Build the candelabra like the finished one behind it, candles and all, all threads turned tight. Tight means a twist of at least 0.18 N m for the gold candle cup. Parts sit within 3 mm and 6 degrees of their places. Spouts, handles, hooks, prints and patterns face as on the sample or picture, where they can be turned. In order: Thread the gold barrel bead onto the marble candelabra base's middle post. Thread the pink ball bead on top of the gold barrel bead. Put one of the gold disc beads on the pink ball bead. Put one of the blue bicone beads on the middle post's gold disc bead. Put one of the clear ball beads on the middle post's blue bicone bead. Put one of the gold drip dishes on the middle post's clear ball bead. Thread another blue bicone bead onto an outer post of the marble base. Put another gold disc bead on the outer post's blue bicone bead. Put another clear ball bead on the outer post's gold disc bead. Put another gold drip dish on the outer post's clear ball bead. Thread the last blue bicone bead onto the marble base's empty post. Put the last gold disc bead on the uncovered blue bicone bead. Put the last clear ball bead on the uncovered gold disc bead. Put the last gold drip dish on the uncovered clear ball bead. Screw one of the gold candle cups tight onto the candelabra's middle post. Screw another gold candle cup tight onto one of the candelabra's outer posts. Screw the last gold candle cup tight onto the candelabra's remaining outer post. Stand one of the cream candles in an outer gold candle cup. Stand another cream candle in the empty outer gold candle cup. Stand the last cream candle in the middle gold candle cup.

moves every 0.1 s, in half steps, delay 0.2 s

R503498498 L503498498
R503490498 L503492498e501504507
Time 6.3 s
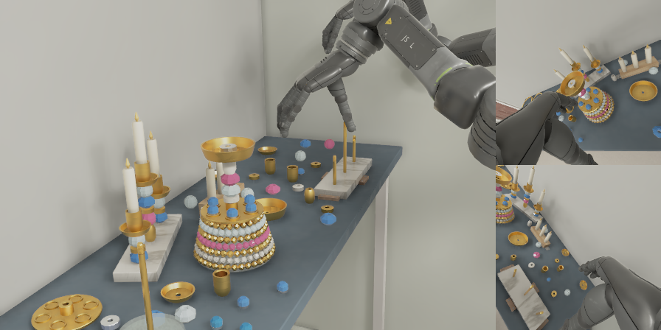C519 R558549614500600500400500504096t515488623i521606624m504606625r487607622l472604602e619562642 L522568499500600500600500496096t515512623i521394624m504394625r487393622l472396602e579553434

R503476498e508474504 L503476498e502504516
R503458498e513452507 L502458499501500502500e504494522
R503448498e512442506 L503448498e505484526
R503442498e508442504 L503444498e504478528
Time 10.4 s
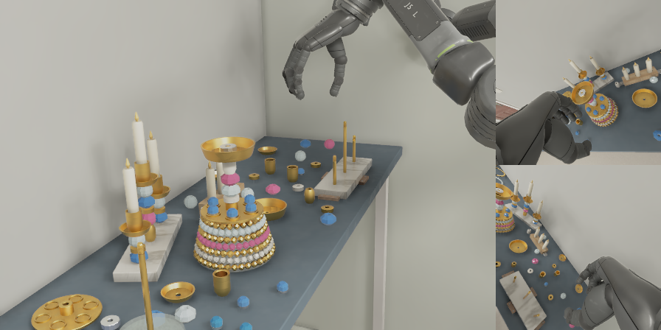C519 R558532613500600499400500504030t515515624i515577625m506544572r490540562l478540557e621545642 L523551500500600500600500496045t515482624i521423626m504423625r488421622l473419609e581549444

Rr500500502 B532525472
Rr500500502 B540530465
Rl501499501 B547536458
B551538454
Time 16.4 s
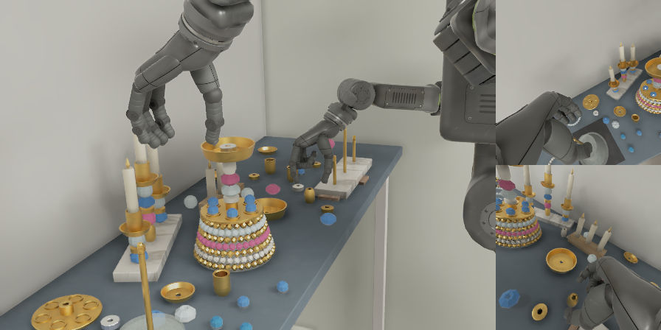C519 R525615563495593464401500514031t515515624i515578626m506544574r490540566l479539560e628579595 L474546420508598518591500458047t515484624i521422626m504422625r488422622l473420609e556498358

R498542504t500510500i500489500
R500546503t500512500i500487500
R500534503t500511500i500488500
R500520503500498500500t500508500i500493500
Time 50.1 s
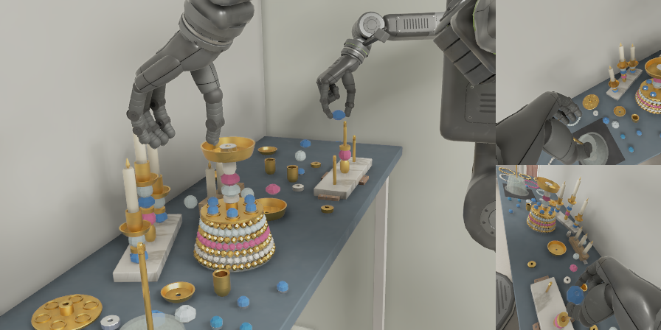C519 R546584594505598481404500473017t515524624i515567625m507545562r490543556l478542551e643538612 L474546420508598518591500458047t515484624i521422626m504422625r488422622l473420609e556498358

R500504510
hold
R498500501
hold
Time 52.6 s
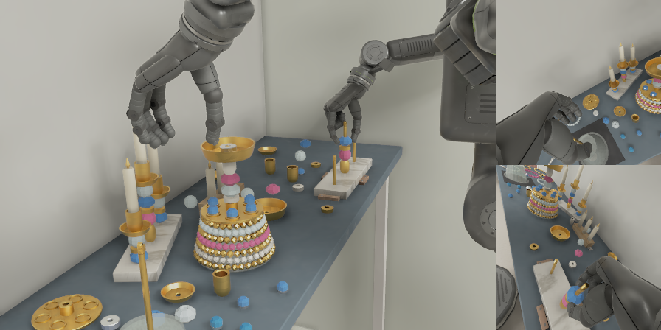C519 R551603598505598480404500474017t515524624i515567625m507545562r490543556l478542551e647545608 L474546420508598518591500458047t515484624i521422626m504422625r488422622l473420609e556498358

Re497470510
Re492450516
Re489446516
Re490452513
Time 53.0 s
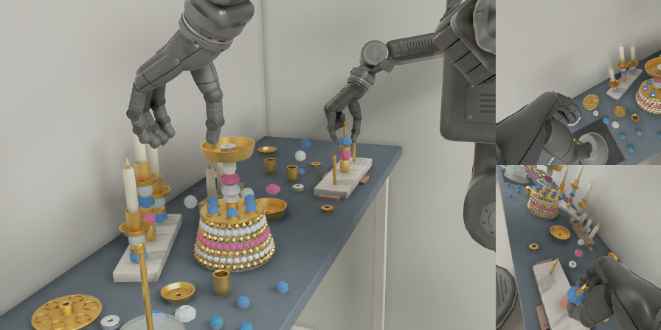C519 R551603598505598481404500474017t515524624i515567625m507545562r490543556l478542551e646542609 L474546420508598518591500458047t515484624i521422626m504422625r488422622l473420609e556498358

Re492464509
hold
Re494478505
Rt501511498i502489498
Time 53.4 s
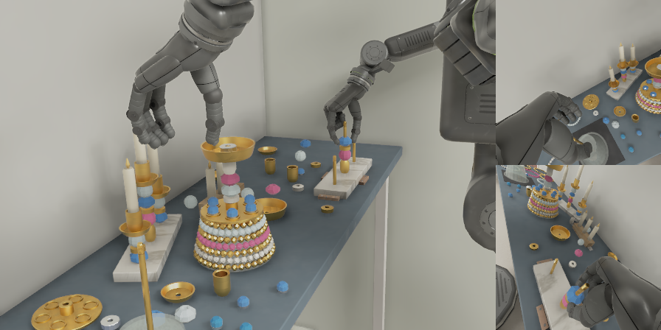C519 R551603598505598481404500474017t515524624i515567625m507545562r490543556l478542551e644533612 L474546420508598518591500458047t515484624i521422626m504422625r488422622l473420609e556498358

Rt501505499i501495499
Rt500499500i500500499
Rt500499500i500501500
R498500501500498500500t500498500i500502500
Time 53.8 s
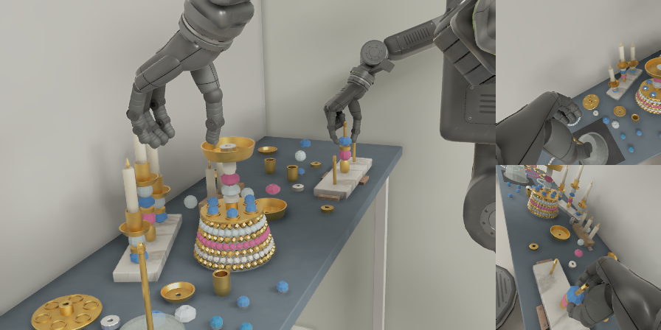C519 R551603598505598481404500474018t515524624i515568625m507545562r490543556l478542551e643530613 L474546420508598518591500458047t515484624i521422626m504422625r488422622l473420609e556498358

R498482501t500498500i500502500
R498454501500502500500t500496500i500503500
R498428501t500494500i500507500m500499505r500498504l501498502
R500418500500500500500i500507500m500499506l500499503
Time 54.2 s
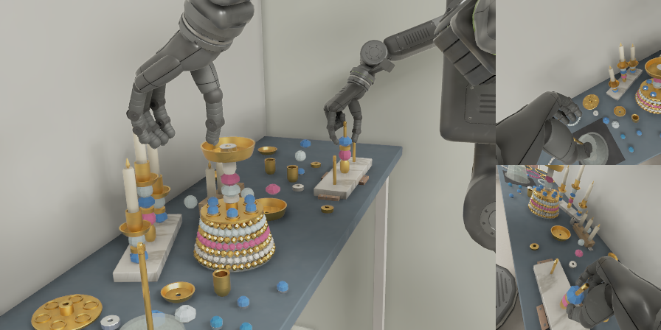C519 R551602598505598481404500473021t515521624i515570625m507545562r490543556l478542551e643530613 L474546420508598518591500458047t515484624i521422626m504422625r488422622l473420609e556498358

R476424496500494500500m500500507r500498507l500498506
R442438494503492500500m500500506r500499504e472620506
R414456496504490502500i500501501m500500505r500500504l500500502e428682505
R393466492506488501500r500500502l501500502e380658502
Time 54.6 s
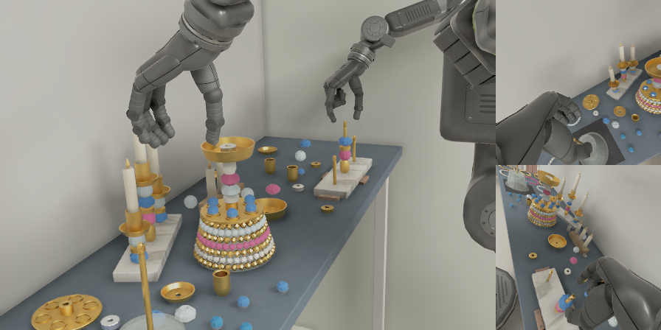C519 R550586597505598481404500472030t515516624i515577625m507544568r490541560l478540555e644520613 L474546420508598518591500458047t515484624i521422626m504422625r488422622l473420609e556498358

R382476485506488501500m499500502r500500502
R381482481508488501500r500500502
R383486477508488504500m500500501l500500501
R386490477508490504500r500499501l500500501
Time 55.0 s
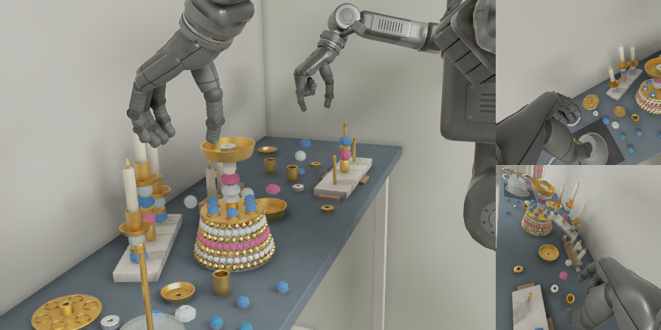C519 R530579596506599485406500465031t515515624i515578626m506544573r490541564l479539558e623551613 L474546421508598518591500458047t515484624i521422626m504422625r488422622l473420609e556498358

R388494476508490504500
R388498476508492504500
R386500474506492505500
R388500473508490507500
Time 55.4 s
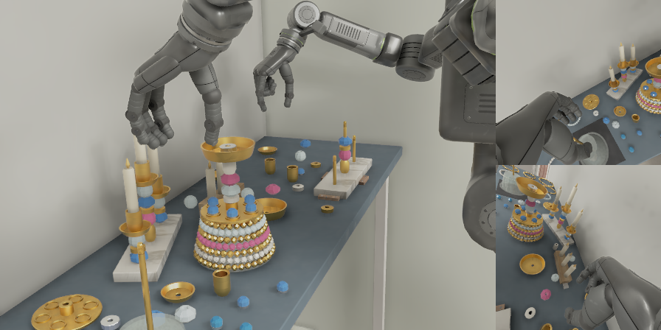C519 R505577591505599490409501457031t515515624i515578626m506544574r490540566l479539559e595557609 L473546420508598518591500458047t515484624i521422626m504422625r488422622l473420609e556498358

R393512466508490507500
R403534459508492507500
R417560455506496505500
R430580455506498505500
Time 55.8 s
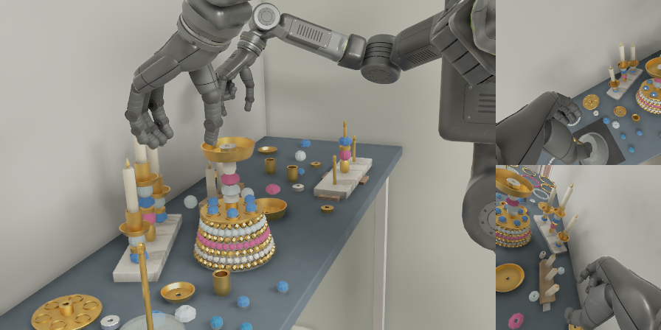C519 R482578585503600496413501451031t515515624i515578626m506544574r490540566l479539559e573555600 L473546420508598518591500458047t515484624i521422626m504422625r488422622l473420609e556498358

R441590457506498505500
R450596458505500506500
R455598459504500505500
R461598459504500505500
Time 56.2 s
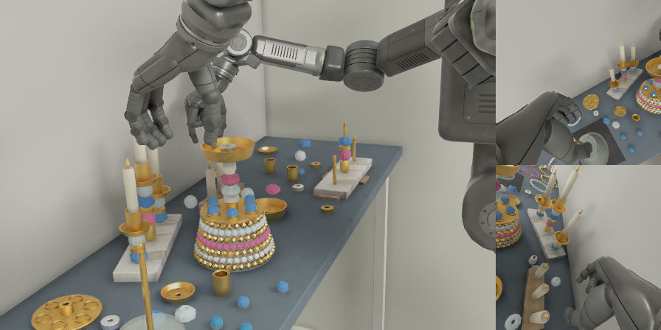C519 R466592575501600501414501448031t515515624i515578626m506544574r490540566l479539559e561557589 L473546420508598518591500458047t515484624i521422626m504422625r488422622l473420609e556498358

R470584468e477512460
R482566476502500503500
R493542491
R499518496
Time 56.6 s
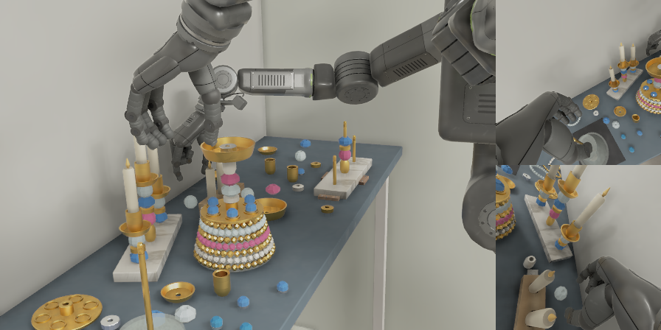C519 R457611566499600504415501448031t515515624i515578626m506544574r490540566l479539559e554561578 L473546420508598518591500458047t515484624i521422626m504422625r488422622l473420609e556498358

hold
hold
hold
hold
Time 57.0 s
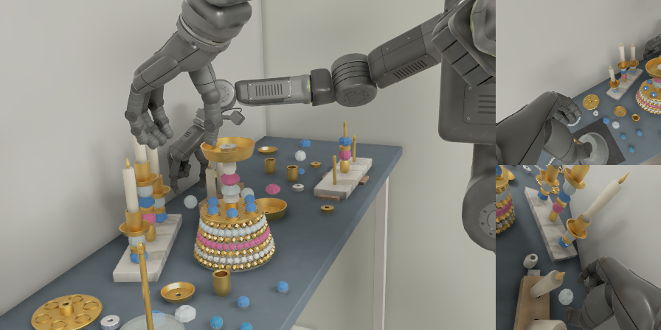C519 R456617565498600504415501448031t515515624i515578626m506544574r490540566l479539559e553562575 L473546420508598518591500458047t515484624i521422626m504422625r488422622l473420609e556498358

hold
R504498502
hold
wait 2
R502512499t500503501i500496500
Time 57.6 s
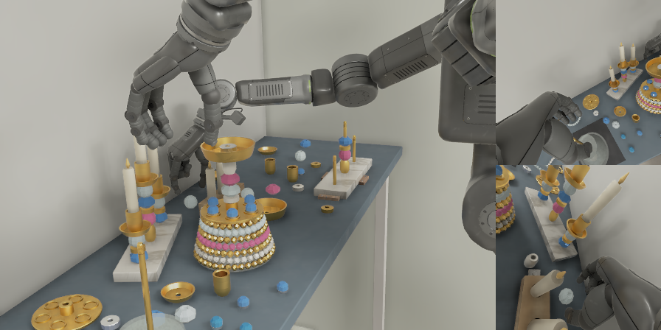C519 R456617565498600504415500448031t515515624i515578626m506544574r490540566l479539559e553562576 L473546420508598518591500458047t515484624i521422626m504422625r488422622l473420609e556498358

R502526499t500505501i500494500
R502532499
R500530500t500504499i500495499
R502522499t500501500i500499500
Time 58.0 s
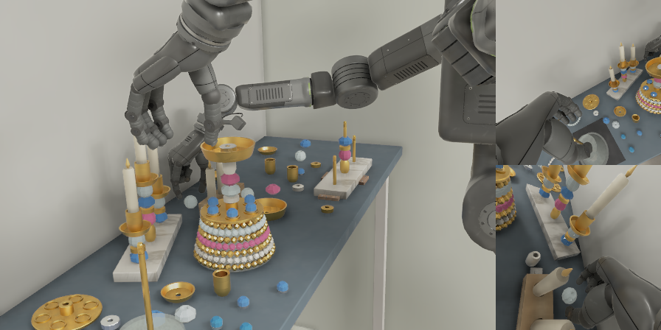C519 R456620565498600504414501448025t515519625i515574626m506544574r490540566l479539559e553563575 L473546420508598518591500458047t515484624i521422626m504422625r488422622l473420609e556498358

R501516502
R501506502501500502500i500501500
hold
hold
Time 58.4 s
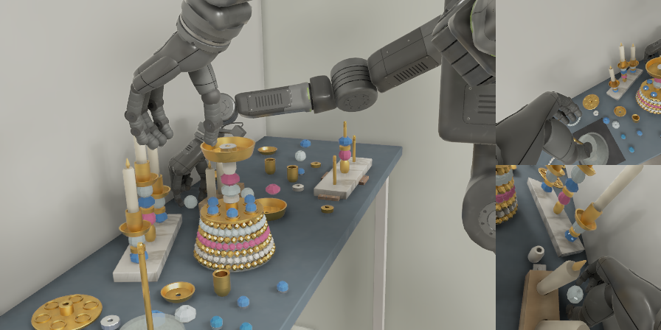C519 R456625565498600504414501448023t515520625i515572626m506544574r490540566l479539559e552564572 L473546420508598518591500458047t515484624i521422626m504422625r488422622l473420609e556498358

hold
Rt501504500i500497500
R501498502500502500500t501507500i500495500
Rt500506500
R501498502498502501500t500505500i500495500
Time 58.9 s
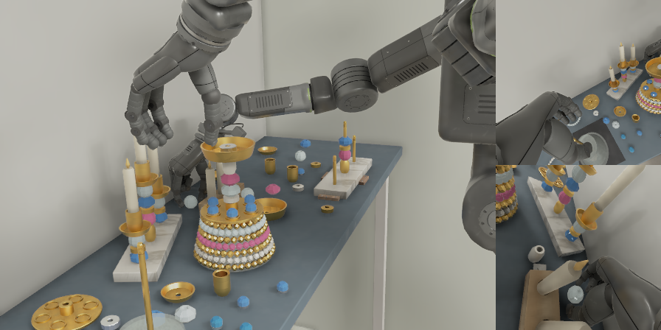C519 R456625564498600505414500448020t515522625i515571625m506544574r490540566l479539559e552564572 L473546420508598518591500458047t515484624i521422626m504422625r488422622l473420609e556498358

R503498500498502501500t500505499i500495499m500500499
R503500500500502500500t501510497i501490497m500500497r500500498l500500498
Rt501515496i502486496r500500497l501500497
R501498502t501514496m500500497r500500497
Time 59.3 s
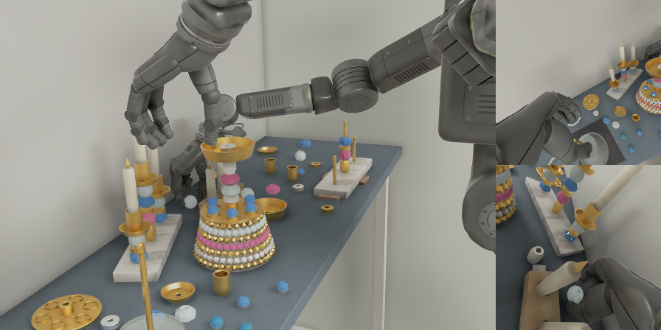C519 R456625564497600504414500450015t515526625i515568626m506544574r490540566l479539559e553565573 L473546420508598518591500458047t515484624i521422626m504422625r488422622l473420609e556498358

Rt501515496i502486496m500500497r500500497l501501497
Rm500500497r500500497
R501494502m500500497r500500497l500500498
R505476504t501514496m500500497r500500497l500500498
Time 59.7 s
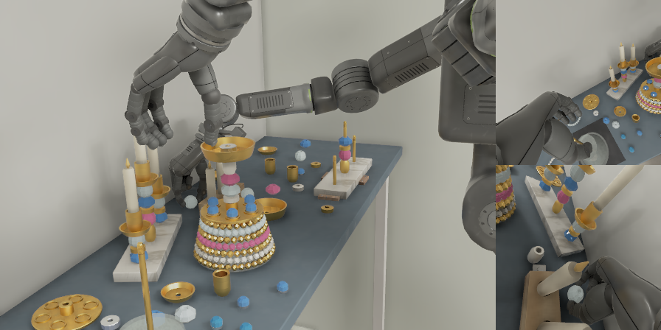C519 R456625564498600505413500450013t515527624i515567625m507544570r490540562l479540555e553565573 L473546420508598518591500458047t515484624i521422626m504422625r488422622l473420609e556498358

R509452505500502500500
R517432512m500500497r500501497l500501498
R521418517
R528408524500502500500
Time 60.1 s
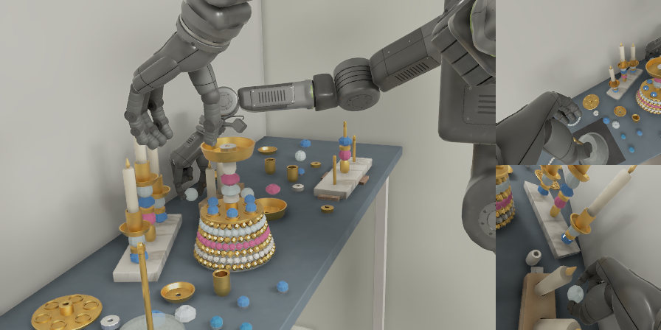C519 R457619565498600505413500451013t515527624i515567625m507544566r491540559l479540553e554564575 L473546420508598518591500458047t515484624i521422626m504422625r488422622l473420609e556498358

R536404527m500501498r499501499l500501499
R547404534500502500500e537474557
R557408537497504500500e544474560
R575426538r500502499
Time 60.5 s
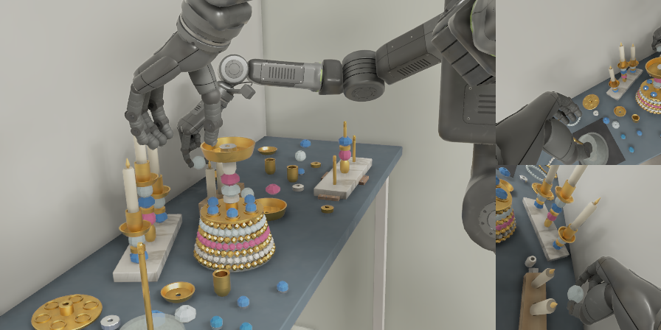C519 R463600570497600505413500452014t515527624i515567625m507545563r490541557l478541552e560562585 L473546420508598518591500458047t515484624i521422626m504422625r488422622l473420609e556498358

R591448539499502498500
R601474538499504498500
R605490538499506498500
R608500538499510498500
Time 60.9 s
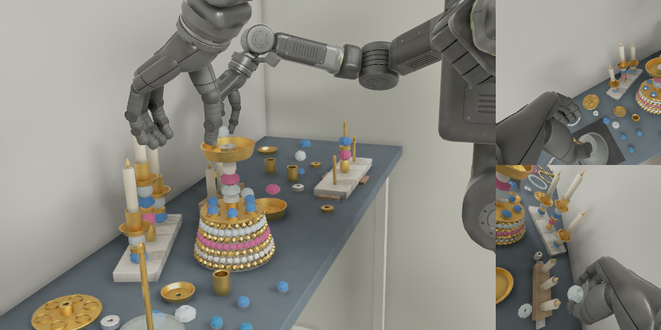C519 R479586578497600505411500454014t515527624i515567625m507545563r490543556l478542551e572558598 L473546420508598518591500458047t515484624i521422626m504422625r488422622l473420609e556498358

R605500540500512500500
R606498539499512498500
R607494536499510498500
R606492532499506498500
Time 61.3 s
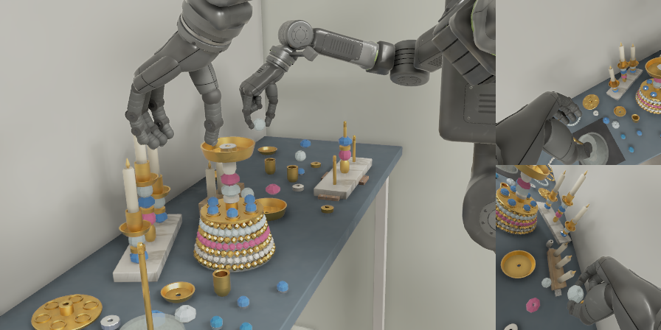C519 R501586585497600505408500460014t515527624i515567625m507545563r490543556l478542551e593559607 L473546420508598518591500458047t515484624i521422626m504422625r488422622l473420609e556498358

R606490529499504498500
R606490526
R606490526
R602494524
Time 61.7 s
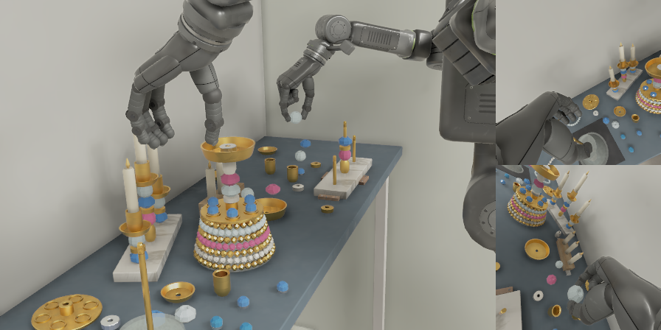C519 R523584592498600505406500465014t515527624i515567625m507545563r490543556l478542551e617553613 L473546420508598518591500458047t515484624i521422626m504422625r488422622l473420609e556498358

R593498522
R573504519
R549510515500500500500
R525510509
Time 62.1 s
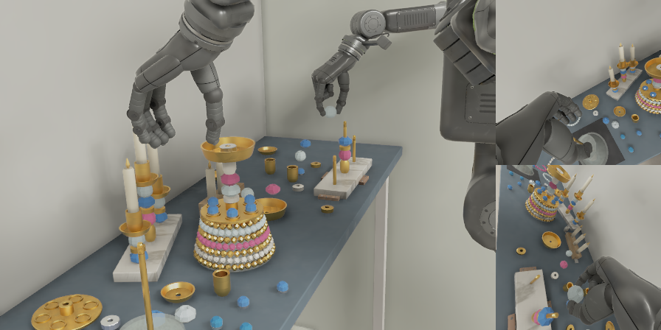C519 R544583596498600505407500464014t515527624i515567625m507545563r490543556l478542551e641530614 L474546420508598518591500458047t515484624i521422626m504422625r488422622l473420609e556498358

hold
hold
hold
hold
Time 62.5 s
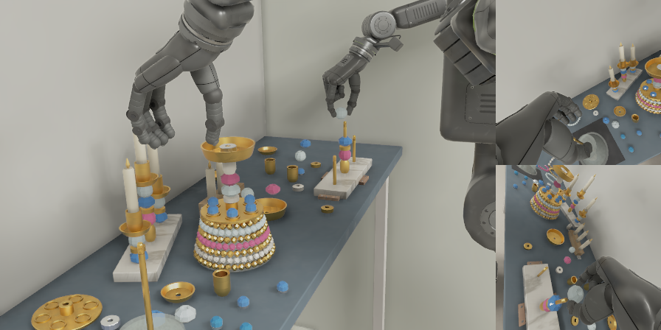C519 R549585597498600505407500464014t515527624i515567625m507545563r490543556l478542551e646517612 L474546420508598518591500458047t515484624i521422626m504422625r488422622l473420609e556498358

hold
hold
R496500501
hold
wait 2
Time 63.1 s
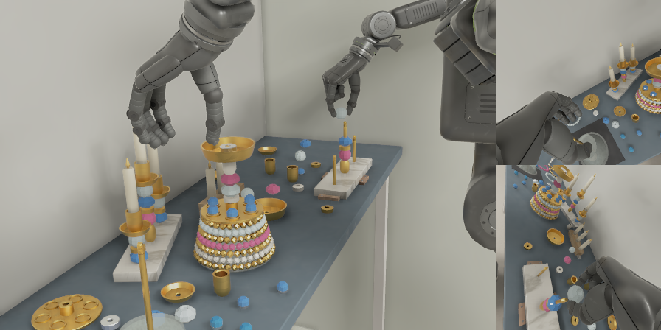C519 R549585597498600505407500464014t515527624i515567625m507545563r490543556l478542551e646517612 L474546420508598518591500458047t515484624i521422626m504422625r488422622l473420609e556498358

R508502501
R517506499
R516508501
R506510501
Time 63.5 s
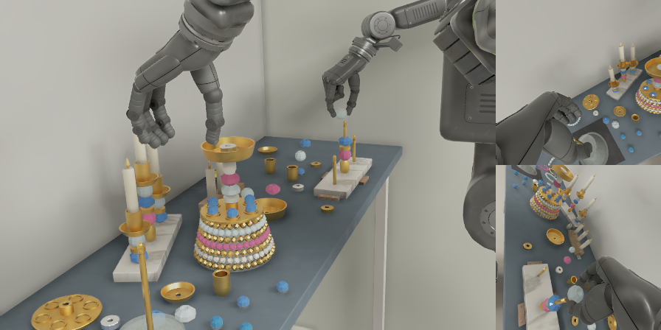C519 R549585597498600505407500464014t515527624i515567625m507545563r490543556l478542551e646516612 L474546420508598518591500458047t515484624i521422626m504422625r488422622l473420609e556498358

R498510501
R496510501
R497506502
R498502501
